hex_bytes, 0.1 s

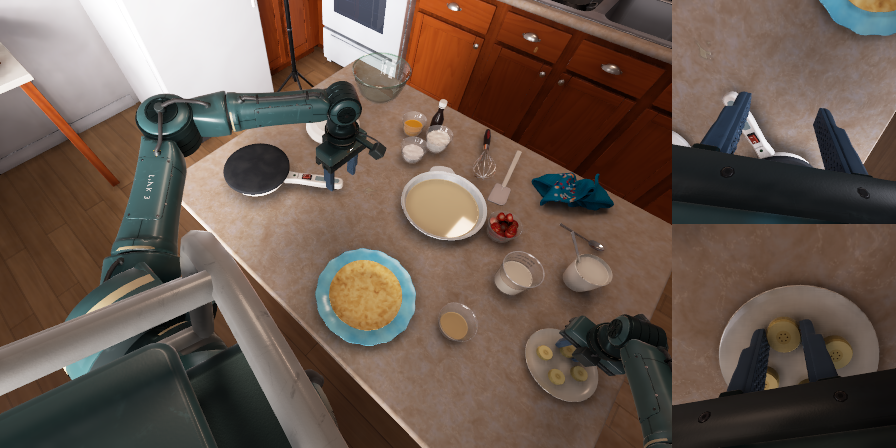R 533 792 152, 8 99 9, 65 1 -76, 30. L 10 606 509, -1 100 0, -71 -1 -70, 60. Base. Camera 811, 0 85 53, 100 0 0

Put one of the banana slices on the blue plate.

800800800800800800BA6800800800800800800736800800800
